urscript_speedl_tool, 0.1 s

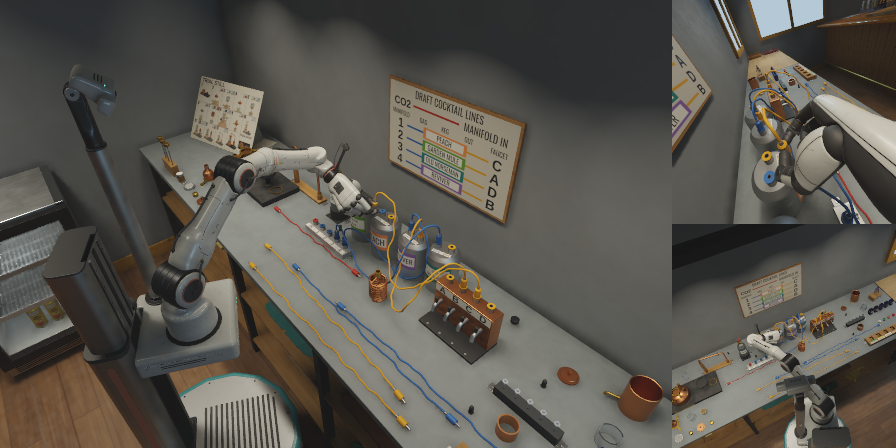R 93 992 1378, 74 66 8, 11 0 -99, 2, tips 20 50 154, 25 84 158, 9 64 89, -14 61 79, -32 60 72. Base. Camera 2029, -4 61 79, 100 6 0

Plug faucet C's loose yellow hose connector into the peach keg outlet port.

speedl(in_tool([0.000, 0.000, 0.000, 0.00, 0.00, 0.00]), a=5)
rq_move(255)
set_thumb([0.000, 0.000, 0.000])
set_index([0.000, 0.000, 0.000])
set_middle([0.000, 0.000, 0.000])
set_ring([0.000, 0.000, 0.000])
set_little([0.000, 0.000, 0.000])
set_base([0.000, 0.000, 0.00])
